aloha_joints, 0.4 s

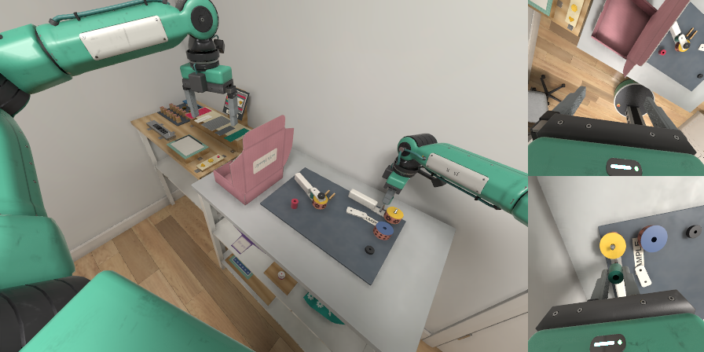R joints 86 19 -100 56 -87 79 -33, 759 -159 89, 0 -1 -100, -94 34 0, 25. L joints 126 58 -109 100 110 -99 40, 555 364 381, 0 0 -100, 0 -100 0, 110. Torso joints 640. Base. Camera 133 35 638, 68 30 -67, 40 -92 0
[2.205, 1.018, -1.910, 1.738, 1.923, -1.722, 0.692, 1.00, 1.506, 0.332, -1.745, 0.980, -1.519, 1.378, -0.578, 0.23, 0.640, 0.000, 0.000, 0.000]

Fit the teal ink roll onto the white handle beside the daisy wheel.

[2.205, 1.019, -1.910, 1.738, 1.923, -1.722, 0.692, 1.00, 1.501, 0.337, -1.744, 0.986, -1.522, 1.367, -0.571, 0.20, 0.640, 0.000, 0.000, 0.001]
